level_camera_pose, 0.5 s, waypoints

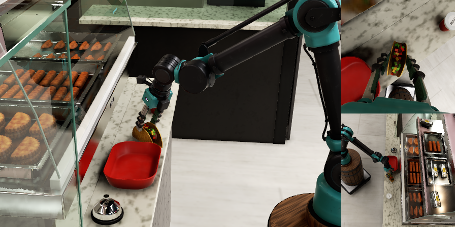R -72 783 1565, -27 90 35, 79 0 62, 47. Camera 1686, 0 43 90, 100 -1 0
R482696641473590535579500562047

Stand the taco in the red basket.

R483690641474590535580500560045
